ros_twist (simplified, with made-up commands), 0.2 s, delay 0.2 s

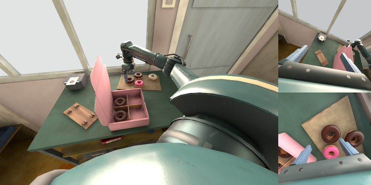R 562 -405 83, 1 0 -100, 46 -89 0, 92. L 453 139 450, 71 -45 -55, -44 -88 16, 110. Base. Head -44 44. Camera 89 -57 478, 52 -50 -69, -69 -73 0

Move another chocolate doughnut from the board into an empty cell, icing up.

right_twist: {linear: {x: 0.010, y: -0.008, z: 0.001}, angular: {x: 0.00, y: 0.01, z: 0.02}}
right_gripper: {position: 0.092}
left_twist: {linear: {x: 0.000, y: 0.000, z: 0.000}, angular: {x: 0.00, y: 0.00, z: 0.00}}
left_gripper: {position: 0.110}
cmd_vel: {linear: {x: 0.000, y: 0.000}, angular: {z: 0.00}}
head: {pan: 0.00, tilt: 0.00}
